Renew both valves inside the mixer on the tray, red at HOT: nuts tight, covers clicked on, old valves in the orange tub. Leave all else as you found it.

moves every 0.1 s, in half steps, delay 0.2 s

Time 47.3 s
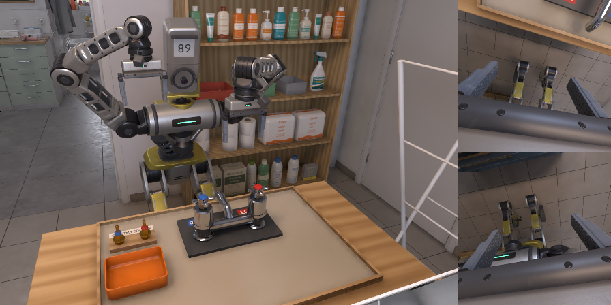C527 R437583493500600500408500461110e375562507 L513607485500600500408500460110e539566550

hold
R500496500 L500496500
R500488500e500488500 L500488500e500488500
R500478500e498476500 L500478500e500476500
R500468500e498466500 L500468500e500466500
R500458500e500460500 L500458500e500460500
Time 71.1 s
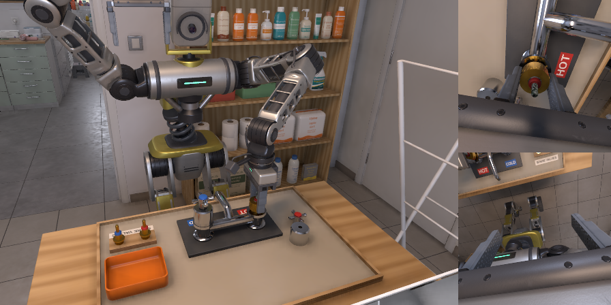C527 R448534458500600500407500464110e386513473 L522634434500600500464500593040e555548490

L498500500500498500500
hold
hold
L498500500500502500512
L498500500500508500500
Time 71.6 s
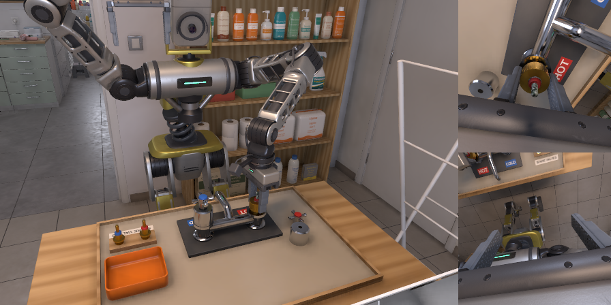C527 R448534458500600500407500464110e386513473 L522634434500600500453500588040e554547490

L500500500500532500500
L502500500500558500500
L502500500500582500500
L500500500500598500500
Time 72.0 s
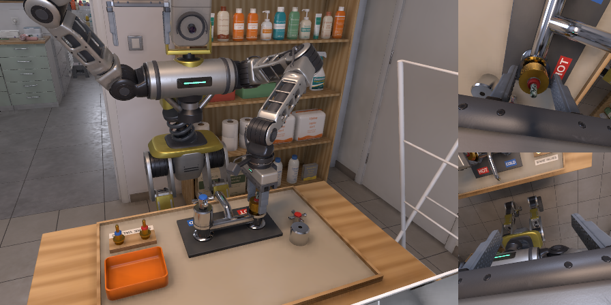C527 R448534458500600500407500464110e386513473 L522634434500600500458500591052e555548490

L500500500500606502500
L500500500500608500500
L500502500500608500500
L500500500500608500500
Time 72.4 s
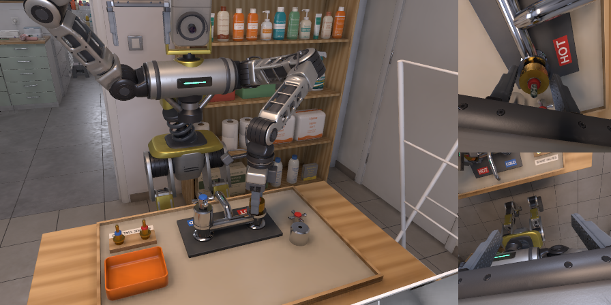C527 R448534458500600500407500464110e386513473 L522634434500600500532500595052e557552490

L502500500500606500500
L500500500500606500500
L500502500500608500500e504510500
L500500500500608500500
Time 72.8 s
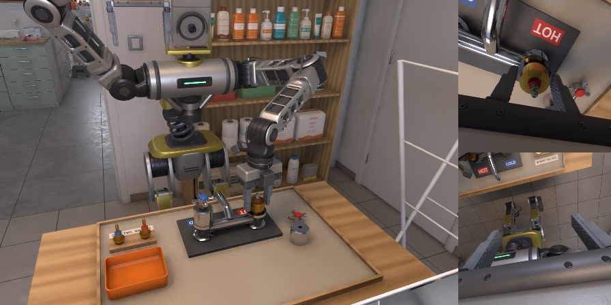C527 R448534458500600500407500464110e386513473 L522634434500600500591500542052e560555490

L500500500500608502500
L500500500500608502500
L500500498500608500500
L500500500500608500500
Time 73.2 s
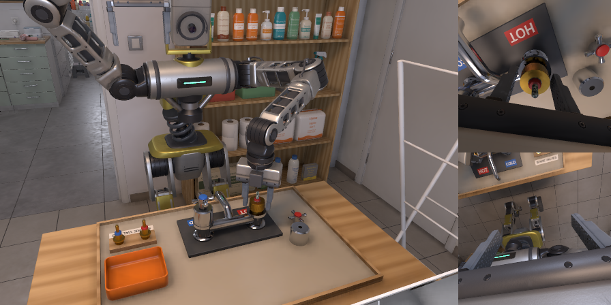C527 R448534458500600500407500464110e386513473 L522634434500600500596500472052e561558491

L500500500500608500500e502504502
L500500500500608500500
L498500500500608500500
L500500500500608502500
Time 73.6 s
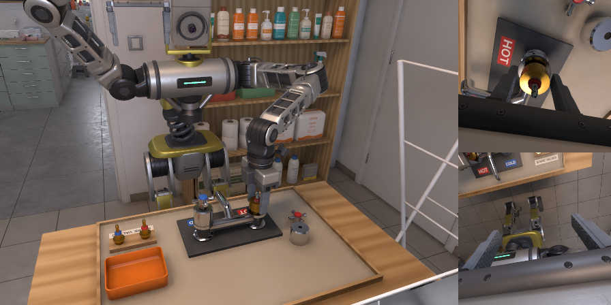C527 R448534458500600500407500464110e386514473 L522634434500600500545500411052e562560491

L500500500500608502500
L500500500500608500500
L500500500500606500500e500500500
L500502500500602500500
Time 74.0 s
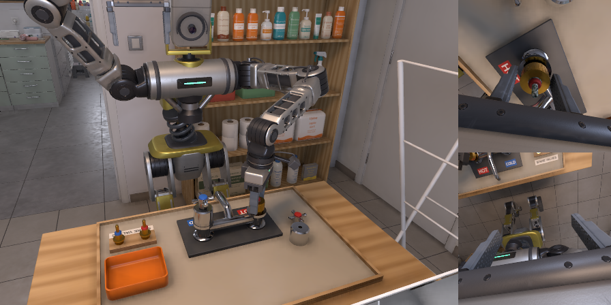C527 R448534458500600500407500464110e386514473 L522634434499600500456500410052e563563491

L500500500500588500500
L500500500500568500460
L500500500500536500460
L500500500500504500460
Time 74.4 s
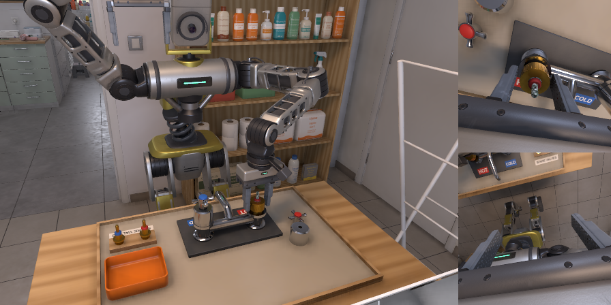C527 R448534458500600500407500464110e386513473 L522634434500600500407500464052e563564491

L500500500500470500490
L500500500500442500490
L500500500500418500490
L500500500500402500500
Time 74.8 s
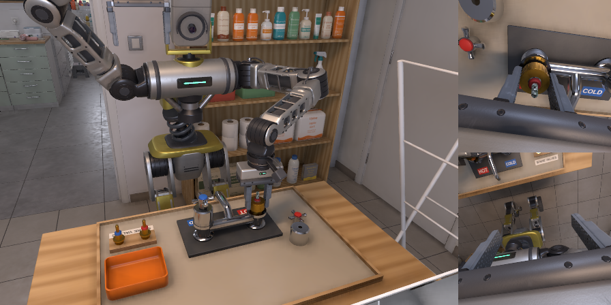C527 R448534458500600500407500464110e386513473 L522634434500600500405500470040e563564491

L500500500500394500500
L500500500500392500500e496488498
L500500500500392500500
L500500500500392500500
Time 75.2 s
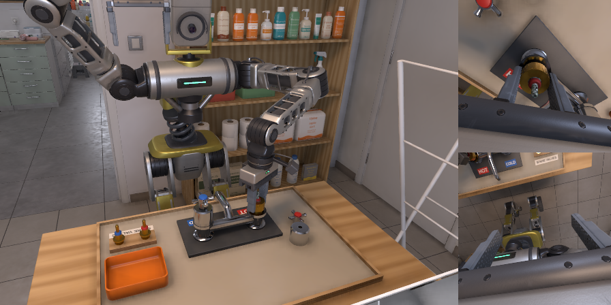C527 R448534458500600500407500464110e386513473 L522634433500600500447500415040e563563491

L500500502500392500500
L500500502500392500500e494488496
L500500502502392500500
L500500502502392500500
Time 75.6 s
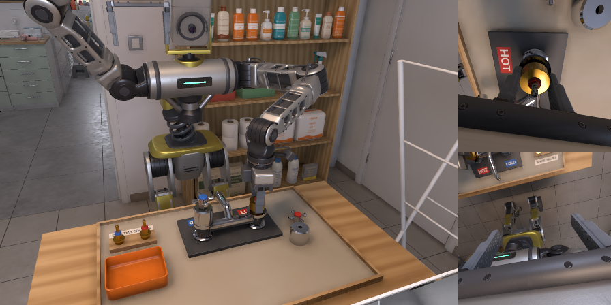C527 R448534458500600500407500464110e386513473 L522634433500600500525500403040e562561491

L500500502502392500500
L500500502502392500500
L500500502502392500500e492482499
L500500502502392500500
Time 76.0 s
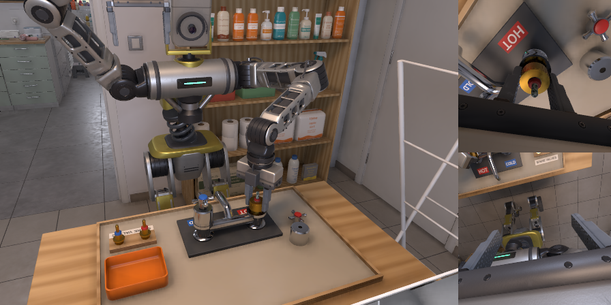C527 R448534458500600500407500464110e386514473 L522634433500600500582500443040e561559491

L500500502502392500500
L500500502500392500500
L500500502500392500500
L500500502500392500500
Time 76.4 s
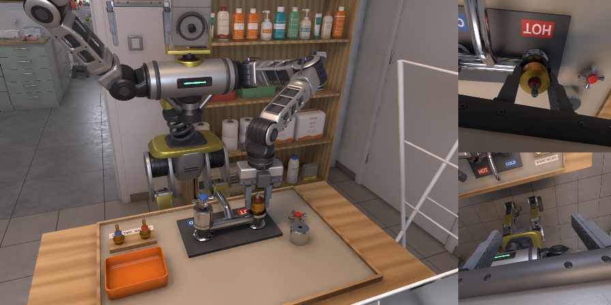C527 R448534458500600500407500464110e386513473 L522634433500600500598500521040e560555490

L500500502500392500500
L500500502500392500500e488482497
L500500502500392500500
L500500502500396500500
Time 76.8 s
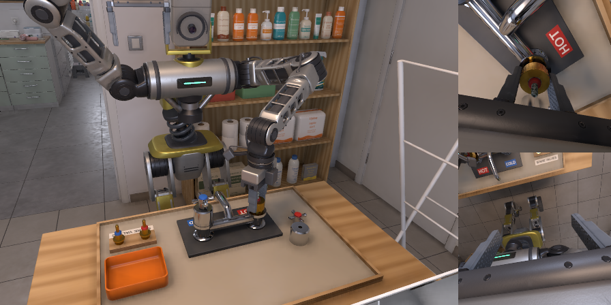C527 R448534458500600500407500464110e386513473 L522634433500600500543500590040e558553490

L500500502500412500500
L500500502500432500500
L500500500500462500500
hold
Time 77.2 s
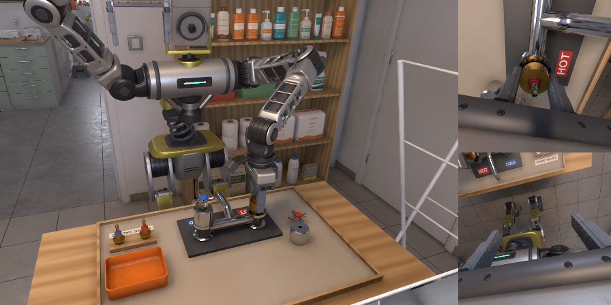C527 R448534458500600500407500464110e386513473 L522634433500600500469500595040e556549490

hold
L500500502500502500512
L500500502500508500500
L500500500500532500500
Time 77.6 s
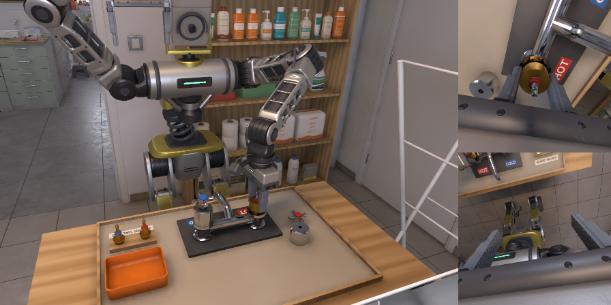C527 R448534458500600500407500464110e386513473 L522634433500600500454500589040e555548490

L500500498500558500500
L500500500500582500500
L500500500500598500500
L500500500500604500500e506512500
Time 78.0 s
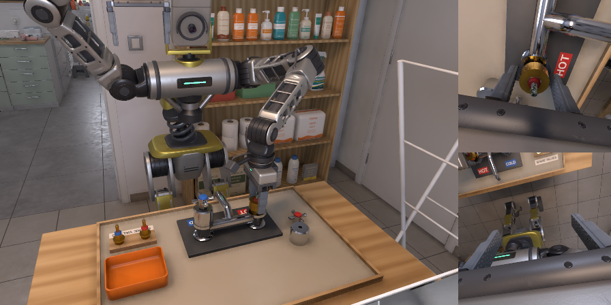C527 R448534458500600500407500464110e386513473 L522634434500600500476500597052e556549490

L500500500500606500500
L500500500500608500500
L500500500500608500500
L500502500500608500500
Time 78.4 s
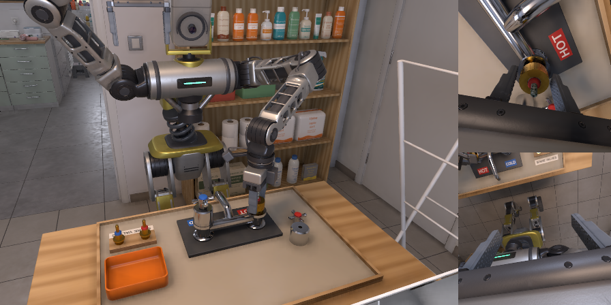C527 R448534458500600500407500464110e386514473 L522634434500600500541500591052e558552490

L500500500500608502500
L500500500500608502500
L500500500500608500500e502506500
L500500500500608500500
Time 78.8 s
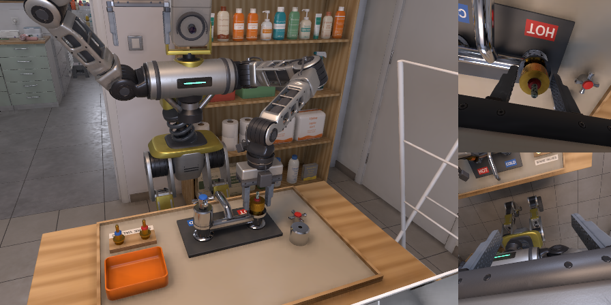C527 R448534458500600500407500464110e386514473 L522634434500600500597500523052e560556491

L500500498500608500500
L500502500500608500500
L500500500500608500500
L500500500500608500500
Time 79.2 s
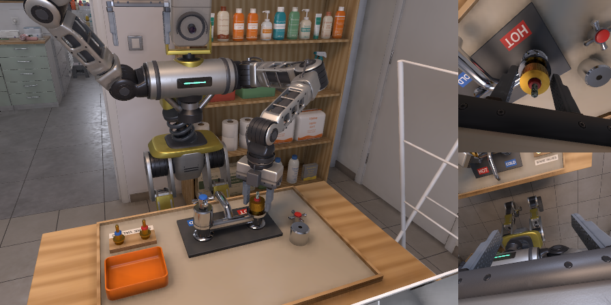C527 R448534458500600500407500464110e386513473 L522634434500600501583500444052e561559491

L500500500500608500500
L500500500500608502500
L500500500500608502500e502506500
L500500500500608500500
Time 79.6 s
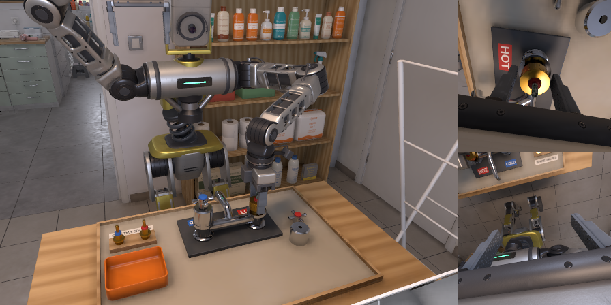C527 R448534458500600500407500464110e386513473 L522634434500600500516500401052e562561491

L500500500500608500500
L500500500500606500500
L500500500500602500500
L500500500500588500500
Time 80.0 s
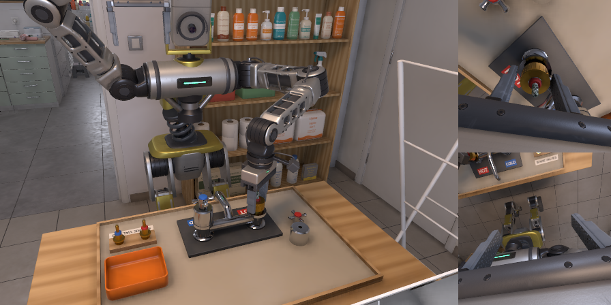C527 R448534458500600500407500464110e386513473 L522634434500600500439500421052e563563491

L500500500500568500460
L500500500500536500460
L500500500500504500460e500494502
L500500500500470500490e498490500
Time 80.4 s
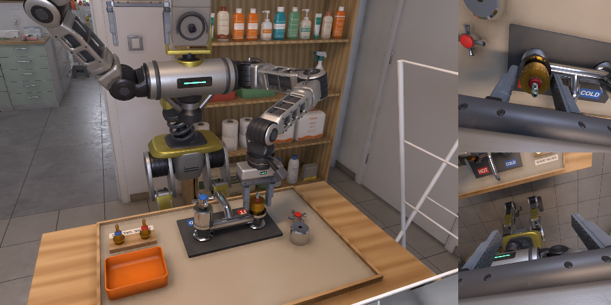C527 R448534458500600500407500464110e386513473 L522634434500600500403500475051e563565491

L500500500500442500490
L500500500500418500490
L500500500500402500500
L500500500500394500500
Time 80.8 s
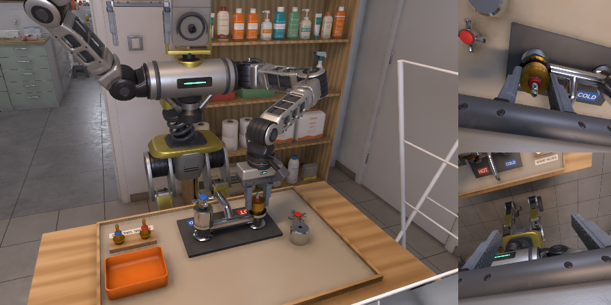C527 R448534458500600500407500464110e386513473 L522634434500600500409500458040e563564491

L500500500500392500500
L500500500500392500500e496488498
L500500500500392500500
L500500500500392500500
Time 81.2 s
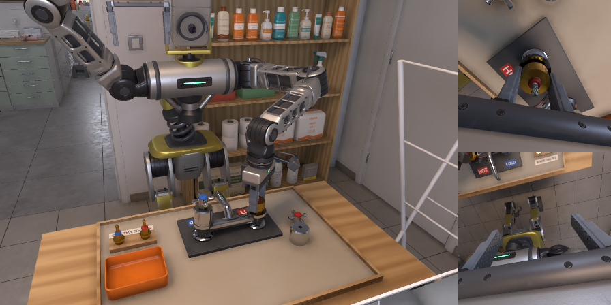C527 R448534458500600500407500464110e386514473 L522634433500600500465500406040e563563491

L500500502500392500500
L500500502500392500500
L500500502500392500500e494484498
L500500502500392500500
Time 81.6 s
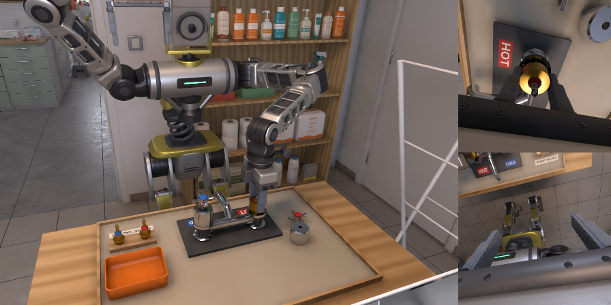C527 R448534458500600500407500464110e386513473 L522634433500600500544500410040e562560491

L500500502502392500500
L500500502502392500500
L500500502500392500500
L500500502500392500500
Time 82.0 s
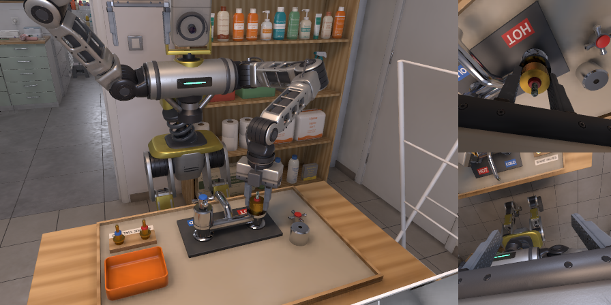C527 R448534458500600500407500464110e386514473 L522634433500600500596500471040e561558491

L500500502502392500500e490484497
L500500502502392500500
L500500502500392500500
L500500502502392500500
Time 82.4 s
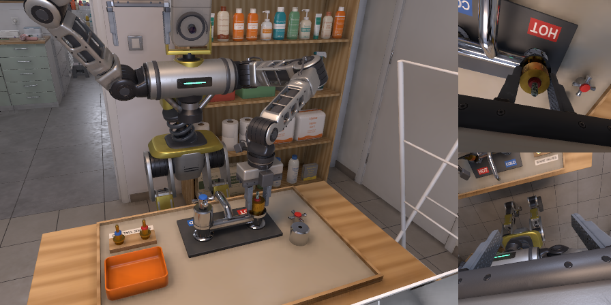C527 R448534458500600500407500464110e386514473 L522634433500600500587500549040e560555490

L500500502502392500500
L500500502502392500500
L500500502502396500500e484478497
L500500502502412500500
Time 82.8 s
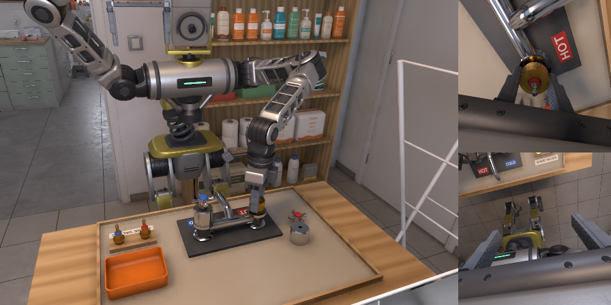C527 R448534458500600500407500464110e386514473 L522634433500600500523500597040e558552490

L500500500502432500500
L500500500502462500500
hold
hold
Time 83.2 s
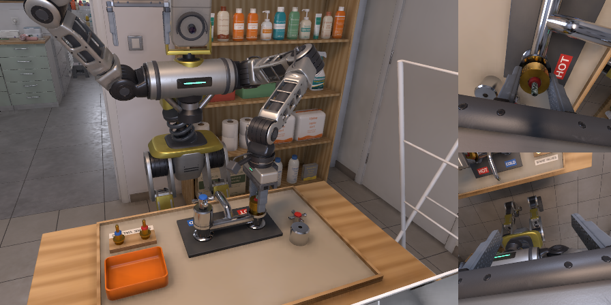C527 R448534458500600500407500464110e386514473 L522634433500600500459500591040e555548490

L500500500500502500512
L500500500500508500500
L500500500502530500500
L500500500502556500500
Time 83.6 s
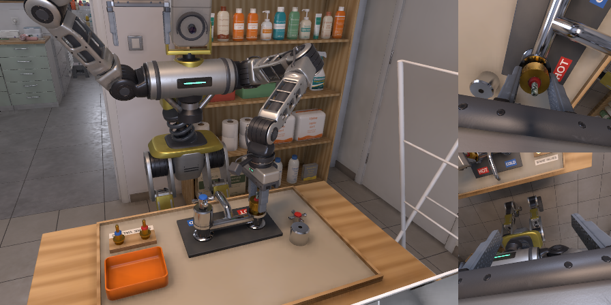C527 R448534458500600500407500464110e386514473 L522634434500600500454500589048e555548490

L500500500500582500500
L500500500500598502500
L500500500500604500500
L500500500500606500500
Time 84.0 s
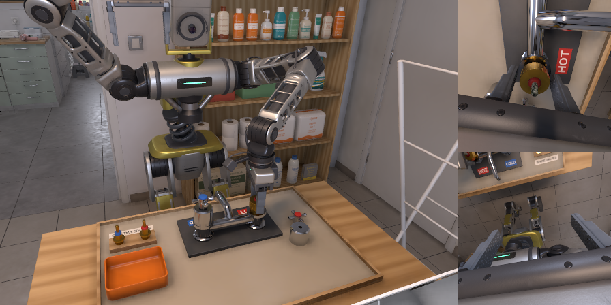C527 R448534458500600500407500464110e386514473 L522634433500600500492500600052e556550490

L500500500500608500500
L500500500500608500500
L500500500500606500500
L500500500500606502500
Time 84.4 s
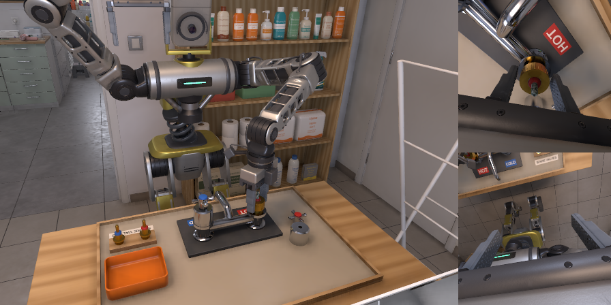C527 R448534458500600500407500464110e386514473 L522634434500600501566500575052e559554490

L500502500500608502500e506510502
L500500500498608500500
L498500500500606500500
L498500500500606500500
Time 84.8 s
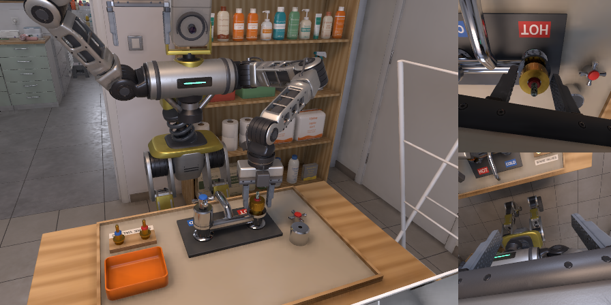C527 R448534458500600500407500464110e386513473 L522634434500600501600500504052e560557491

L500500500500608500500
L500500500500608500500
L502500500500606500500
L500500500500606502500e502506500
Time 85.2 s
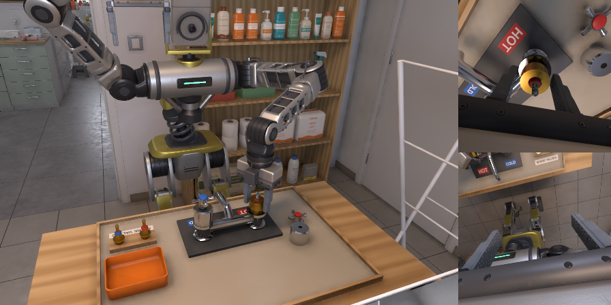C527 R448534458500600500407500464110e386513473 L522634434500600500578500438052e561559491

L500502500500608500500
L500500500500608500500
L500500500500608500500
L500500500500606500500
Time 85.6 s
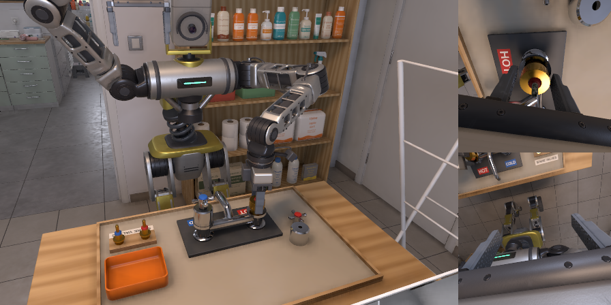C527 R448534458500600500407500464110e386514473 L522634433500600500498500400052e562561491

L500500500500606500500
L500500500500602500500e500500500
L500500500500586500500
L500500500500566500460
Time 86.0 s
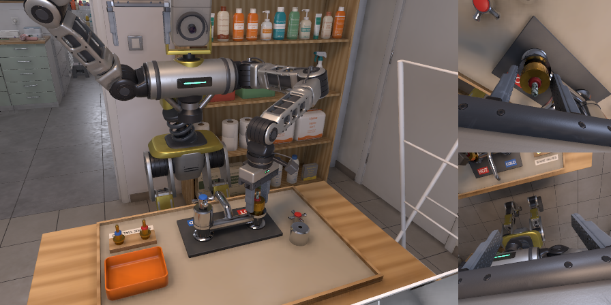C527 R448534458500600500407500464110e386513473 L522634434500600500434500425052e563564491

L500500500502536500460
L500500500500506500461
L500500500500472500500
L500500500500442500500
